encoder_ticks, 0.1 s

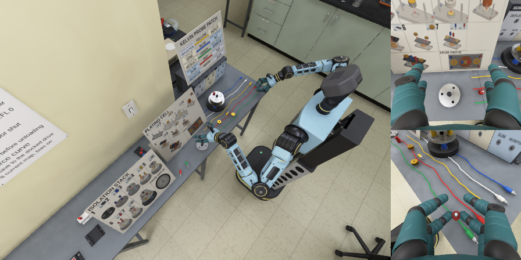R joints 37 82 -61 126 79 -27 79, 456 -190 926, 49 57 -66, 76 -65 0, 26, tips 19 -21 131, 19 21 131, -19 14 129, -19 -13 129. L joints -19 44 30 132 -134 68 -78, 479 400 1009, 79 0 -62, 0 -100 0, 112, tips 19 66 131, 19 -66 131, -19 -66 131, -19 66 131. Torso joints 710. Base. Camera 147 805 2067, 32 -32 -89, -72 -69 -1
2475,2976,1355,3479,2942,1742,2951,26,19,-21,131,19,21,131,-19,14,129,-19,-13,129,1827,2545,2389,3545,521,2817,1156,112,19,66,131,19,-66,131,-19,-66,131,-19,66,131,710,0,0,2048

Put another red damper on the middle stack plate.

2537,2906,1390,3495,2869,1632,3081,26,19,-21,131,19,21,131,-19,0,124,-19,0,123,1829,2546,2388,3544,522,2817,1157,112,19,66,131,19,-66,131,-19,-66,131,-19,66,131,710,0,0,2048
